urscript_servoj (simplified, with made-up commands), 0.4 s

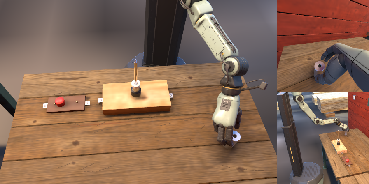R joints -31 25 58 -27 -46 79, 704 333 90, 19 39 -90, 89 -45 0, 64, tips 19 15 149, 30 98 150, 8 98 150, -13 49 80. Torso joints 745. Base. Camera 1113 31 905, -55 -9 -83, -17 98 1
servoj([-0.5490, 0.4389, 1.0115, -0.4688, -0.8022, 1.3829])
rq_move(114)
set_thumb([0.019, 0.015, 0.149])
set_index([0.030, 0.098, 0.150])
set_middle([0.008, 0.098, 0.150])
set_ring([-0.013, 0.049, 0.080])
set_torso([0.745])
set_base([0.000, 0.000, 0.0000])

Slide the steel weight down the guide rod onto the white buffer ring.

servoj([-0.5581, 0.4806, 0.8864, -0.5192, -0.7319, 1.4550])
rq_move(115)
set_index([0.030, 0.097, 0.150])
